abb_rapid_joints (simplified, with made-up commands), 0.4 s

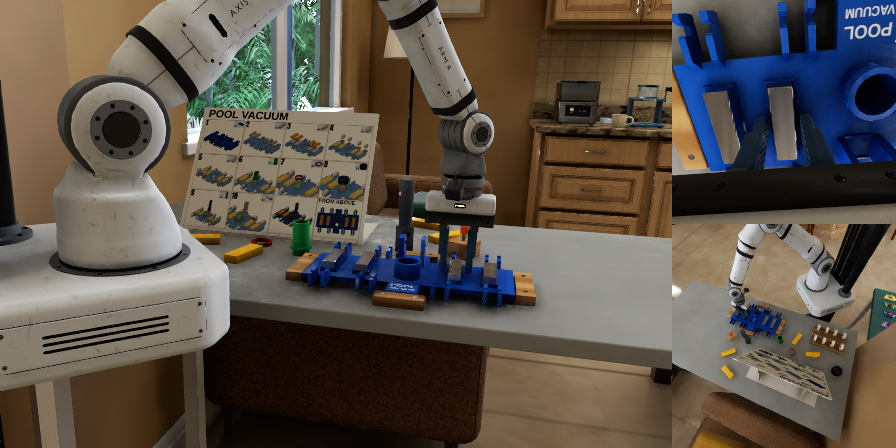R joints 1 43 103 1 34 132, 598 -8 859, 0 1 -100, -72 69 0, 32. Torso joints 534. Base. Camera -60 -752 1169, 48 84 -24, 87 -49 2
MoveAbsJ [1.0,43.2,103.3,0.6,33.5,132.3], v10, fine, tool0;
g_MoveTo 31.6;
Set_torso [534.3];
Set_base [0.0,0.0,0.0];

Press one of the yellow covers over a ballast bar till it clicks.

MoveAbsJ [-0.7,38.4,105.4,0.6,36.3,128.5], v100, fine, tool0;
g_MoveTo 51.6;
Set_base [0.2,0.0,0.0];
